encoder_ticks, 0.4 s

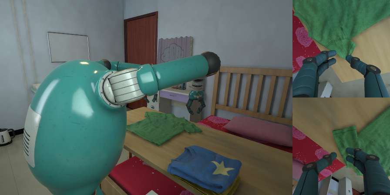R joints 110 52 -101 75 107 -64 -97, 611 -171 944, 16 8 -98, -75 66 -7, 22, tips 0 -20 145, 12 19 146, -12 19 146. L joints 98 59 -80 86 93 -75 18, 576 190 949, 15 -7 -99, -85 51 -17, 23, tips 0 20 144, 12 -20 146, -12 -20 146. Torso joints 463. Base. Camera -276 -666 1273, 66 71 -24, 73 -68 1
3298,2635,902,2900,3268,1324,945,22,0,-20,145,12,19,146,-12,19,146,3163,2715,1132,3028,3108,1198,2254,23,0,20,144,12,-20,146,-12,-20,146,463,0,0,2048

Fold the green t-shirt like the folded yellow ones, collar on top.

3293,2633,897,2889,3275,1313,981,24,0,-21,146,12,20,147,-12,20,147,3182,2705,1120,3117,3109,1181,2284,25,0,22,145,12,-20,147,-12,-20,147,464,0,0,2048
